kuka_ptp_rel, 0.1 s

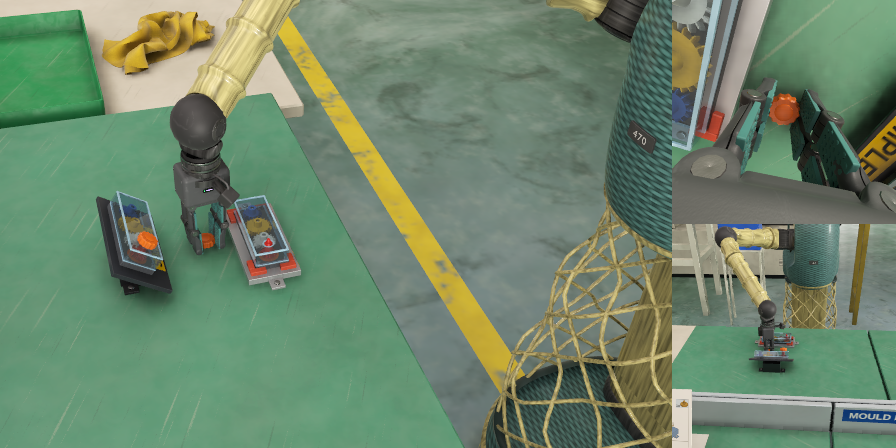R joints 109 33 44 85 -68 -59 -57, 851 -257 19, 0 -1 -100, 100 9 0, 27. Torso joints 666. Base. Camera 1098 850 961, -32 -71 -63, -93 37 4

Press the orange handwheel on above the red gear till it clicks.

PTP_REL {A1 0.68, A2 0.11, A3 -0.03, A4 0.26, A5 0.31, A6 -0.41, A7 -0.07}
GRIP(11.4)
